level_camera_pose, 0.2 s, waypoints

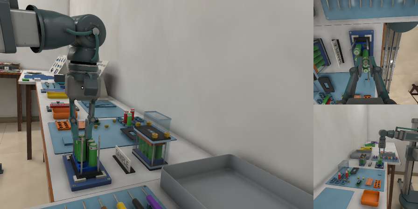R -162 178 490, 0 100 0, -87 0 -49, 17. Base. Camera 1086, 2 19 98, 100 -9 0
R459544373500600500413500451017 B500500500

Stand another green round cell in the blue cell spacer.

R459547373500600500413500451010 B499500500
